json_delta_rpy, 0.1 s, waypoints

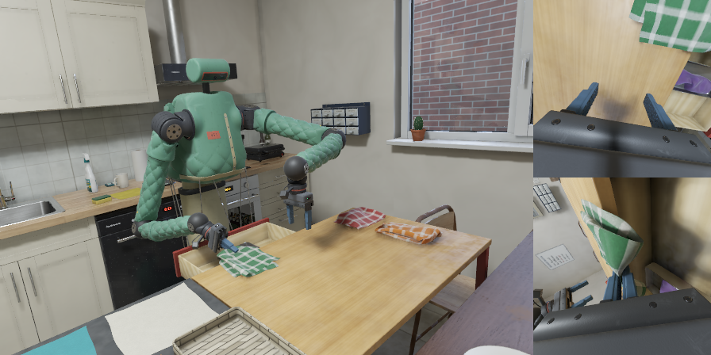R 611 -271 140, 88 24 -42, -43 0 -90, 5. L 802 -96 250, 0 0 -100, -100 0 0, 80. Base. Camera 1664 -899 707, -77 60 -23, 63 78 -8

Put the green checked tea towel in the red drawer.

{"right": {"position": {"x": -7.7, "y": -0.1, "z": 1.9}, "rotation": {"roll": 0.1, "pitch": 1.6, "yaw": 0.0}, "grip": 0.00}, "left": {"position": {"x": -0.5, "y": -0.1, "z": 0.2}, "rotation": {"roll": 0.3, "pitch": 0.4, "yaw": -0.1}}, "base": {"forward": 0.5, "left": 0.0, "turn_left": 0.0}}
